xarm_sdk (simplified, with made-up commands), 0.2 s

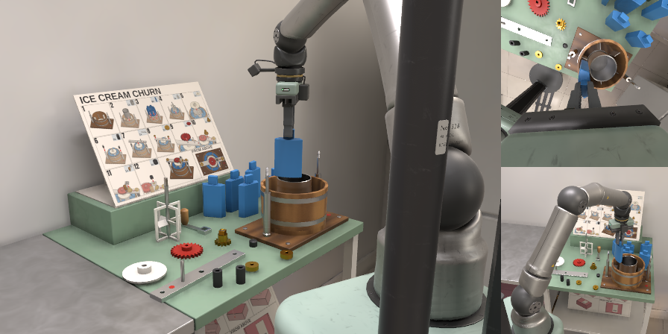R 589 -102 274, 1 0 -100, 77 -64 1, 11. Base. Camera -409 505 512, 86 -43 -27, -45 -89 -1
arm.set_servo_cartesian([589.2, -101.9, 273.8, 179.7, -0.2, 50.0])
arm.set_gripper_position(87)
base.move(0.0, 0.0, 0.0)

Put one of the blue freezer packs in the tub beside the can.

arm.set_servo_cartesian([581.7, -105.9, 264.8, 180.2, -0.1, 51.5])
arm.set_gripper_position(0)
